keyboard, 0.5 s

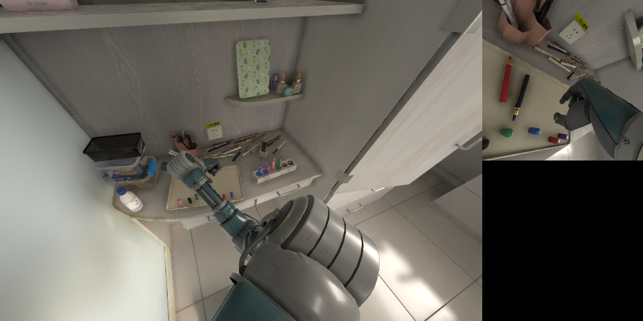R -130 574 428, 24 97 -5, 20 0 98, 12, tips 15 28 124, 15 66 126, 7 44 74, -10 40 66, -21 39 59. Base. Head -53 47. Camera 657, 0 74 68, 100 0 0

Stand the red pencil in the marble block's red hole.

> a80 f5 w33 i1 e32 j2
